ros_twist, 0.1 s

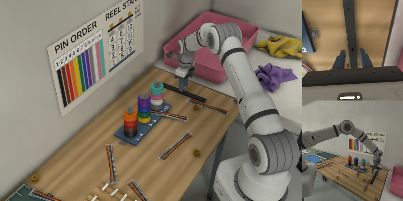R 4 -674 821, 1 0 -100, -78 -63 -1, 36. Base. Camera 627 495 1896, -27 -70 -66, -93 36 1

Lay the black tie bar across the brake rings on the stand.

twist: {linear: {x: -0.002, y: 0.006, z: -0.041}, angular: {x: 0.00, y: 0.00, z: 0.00}}
gripper: {position: 0.036}
cmd_vel: {linear: {x: 0.000, y: 0.000}, angular: {z: 0.00}}
